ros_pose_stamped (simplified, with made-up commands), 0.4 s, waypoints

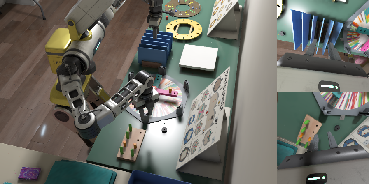R 390 -240 137, 0 0 -100, 75 66 0, 31. L 341 305 184, 0 0 -100, -7 -100 0, 41. Base. Camera 611 -1177 1227, -18 69 -70, 98 21 -5
right_pose: {position: {x: 0.3905, y: -0.2398, z: 0.1371}, orientation: {x: -0.415, y: -0.910, z: -0.001, w: 0.000}}
right_gripper: {position: 0.0310}
left_pose: {position: {x: 0.3411, y: 0.3053, z: 0.1837}, orientation: {x: -0.999, y: 0.034, z: 0.000, w: 0.002}}
left_gripper: {position: 0.0413}
base: {forward: 0.0000, left: 0.0000, turn_left: 0.000}

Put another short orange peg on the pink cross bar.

right_pose: {position: {x: 0.3572, y: -0.3426, z: 0.0779}, orientation: {x: -0.415, y: -0.910, z: 0.001, w: 0.001}}
left_pose: {position: {x: 0.3411, y: 0.3054, z: 0.1836}, orientation: {x: -0.999, y: 0.034, z: 0.000, w: 0.002}}
base: {forward: 0.0001, left: -0.0001, turn_left: 0.000}
